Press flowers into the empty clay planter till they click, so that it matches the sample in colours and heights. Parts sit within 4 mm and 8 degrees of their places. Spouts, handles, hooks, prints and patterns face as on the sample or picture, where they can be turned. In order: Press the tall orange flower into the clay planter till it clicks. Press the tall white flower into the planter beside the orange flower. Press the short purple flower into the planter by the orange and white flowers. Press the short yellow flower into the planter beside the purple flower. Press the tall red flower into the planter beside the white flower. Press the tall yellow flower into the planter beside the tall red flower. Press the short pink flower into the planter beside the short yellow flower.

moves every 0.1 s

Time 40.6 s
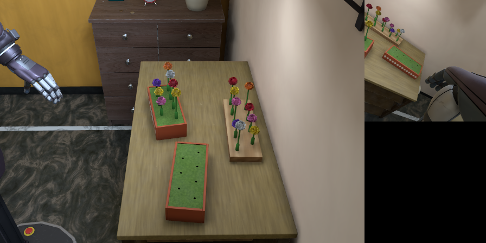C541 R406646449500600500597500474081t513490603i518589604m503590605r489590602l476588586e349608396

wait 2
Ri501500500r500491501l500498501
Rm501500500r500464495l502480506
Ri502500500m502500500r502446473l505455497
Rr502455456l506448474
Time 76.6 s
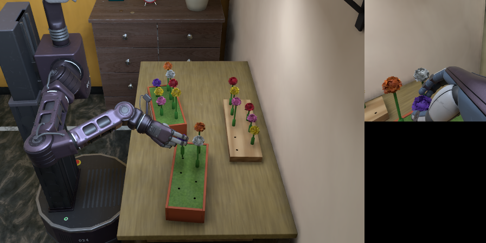C541 R501701464572563529552480417028t513519604i520558605m505561605r492534551l482534546e398689439

hold
hold
R501501501
R501502501
R501504501
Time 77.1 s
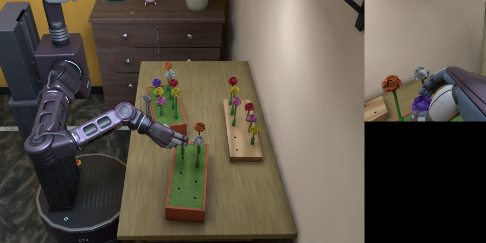C541 R501702464572563529552479417028t513518605i520558605m505561605r492534551l482534546e398689439

R500505501
R500504501
hold
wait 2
R500501501t501509498i499498499m500493498
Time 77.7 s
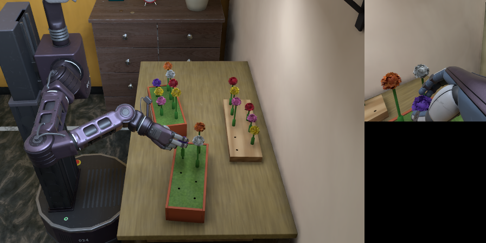C541 R501703464572563530552480417028t513518605i520558605m505561605r492534551l482534546e398689439

R500503501t501514497i499496499m500491497r500501498l500500499
R500505501i499495499l500501498
R500506501t501514497m500490497
R500506501r500501498l500501498
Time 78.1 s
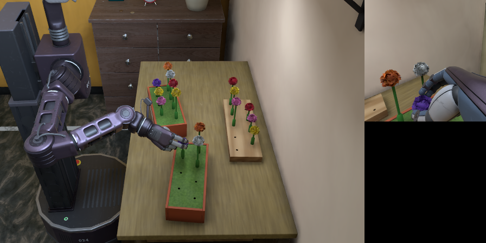C541 R501705464572563529552479417027t513519604i520557605m505561605r492535549l482535544e398690439

R500506501
R500505501
R500505501
R500506501t500515496r499500499
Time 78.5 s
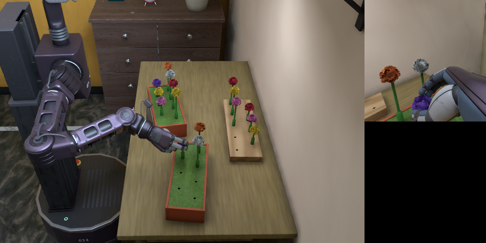C541 R501707464572563529552479417027t514519604i520557605m505561605r492536548l481535543e398690439

R500508501t500516496i499495499m500489497
R500509501t500518495i499493498m500488496
R500510500t499519495i499492498m499487496
R501500500500500500500
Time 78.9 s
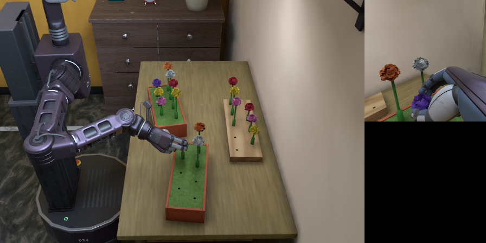C541 R501708464573562529552478417027t515520604i521558605m506561605r491536547l481535543e397690439

R501499500500500501500t498518495
hold
hold
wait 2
R500499500501501501500
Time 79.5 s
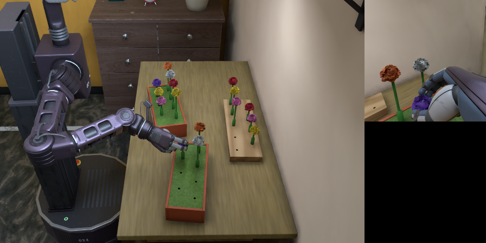C541 R501707464572562529552478417026t514520605i520557605m504560605r491536547l481535543e397690439

R500497500t499515496i499495499m500490497
R501497500500500501500t500505499i500499500m500497499
Rt501499500i500502500m500501500
Rt501498500i500504500m500504500
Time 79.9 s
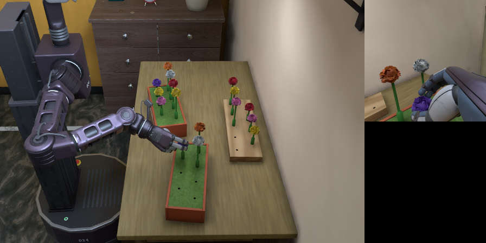C541 R501707464572563529552479417029t513517605i520556605m504560605r491536547l481535543e398689439

Rt501496500i500506500m500506500
Rt500493500i500509501m500507500r500500501l500499503
Rm501504500r500498505
Rt499497500i500506500r500499504l500499503
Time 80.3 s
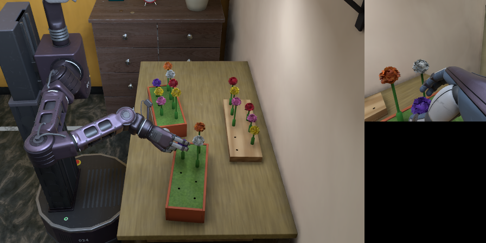C541 R501706464572563529552479417042t513511605i520565606m505567605r491535549l481534545e398689439

hold
Rr501499503l501498503
Rl501499503
R500499501r500499503
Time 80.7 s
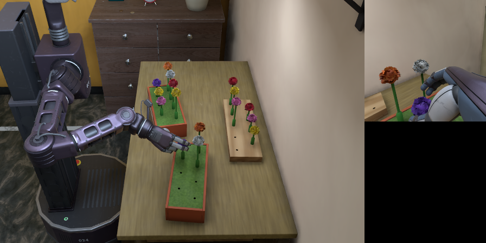C541 R501706464572563529552479417044t513511605i520568605m505567605r492533553l482533549e398689439

R500497501
R500487501l500500501
R501475502r500500501
R507461504500499500500
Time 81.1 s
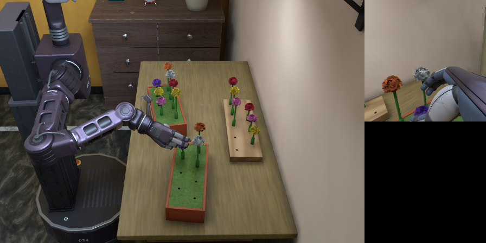C541 R501702464572563529552479417044t513511605i520568605m505567605r491533555l482533550e398689439

R516454507500498501500
R531459512501498501500
R544471518501497501500
R553485522501496501500
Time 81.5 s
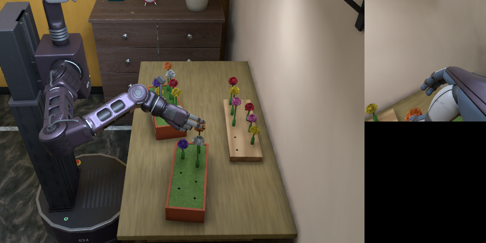C541 R515685469569564533556481419044t513511605i520568605m505567605r492533555l482533550e411680441

R556496523501496501500e549471518
R556504523501496501500
R555509522500496500500
R554517522500496500500
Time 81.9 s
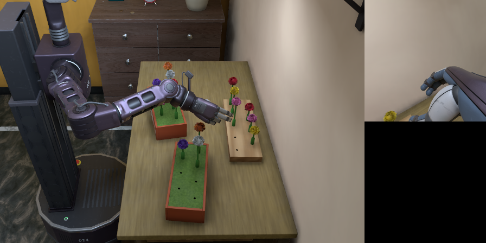C541 R537687478566565538561483422044t513511605i520568605m505567605r492533555l482533550e431670449

R553522521501496501500
R551527521501497501500
R547530520501497500500
R540530518500498500500
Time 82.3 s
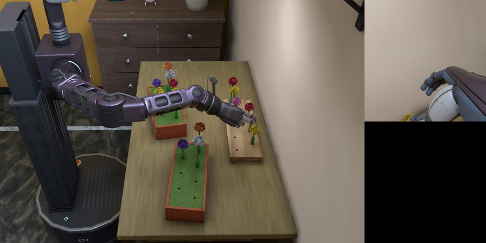C541 R557698486563565542565485425044t513511605i520568605m505567605r492533555l482533550e448671461

R534528514500498500500
R524524510
R515519506
R507510503
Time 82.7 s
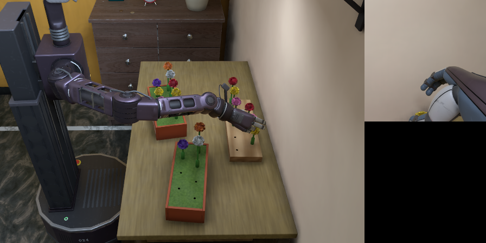C541 R567707490562565543566486426044t513511605i520568605m505567605r492533555l482533550e458675471

hold
R499500501
hold
hold
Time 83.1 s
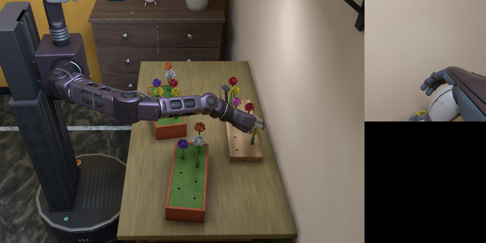C541 R567707490563565543566485426044t513511605i520568605m505567605r492533555l482533550e458676472

R498508501499500499500
R497515502
R497519501499499499500
R498516501t500505500i500495500m500495500
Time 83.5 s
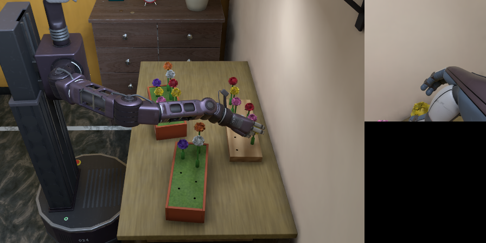C541 R566713490563565543566484427044t513511605i520568605m505567605r492533555l482533550e458679472

R498511501e500504500
R499506501t500505500i500495500
R499502501t500504499i500498500m500498499
R499501501t500500499i499500500m500499500
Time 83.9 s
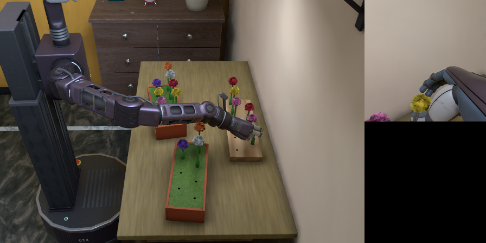C541 R566716490563565543566484427034t513516604i520563605m505562605r492533555l482533550e459680472

Rt500504499i499498500m500497499r500501499l501500499
Rt500504500i500496500m500495500r500501500l501500500
hold
Rt500498500i500496500m500501500r500500501
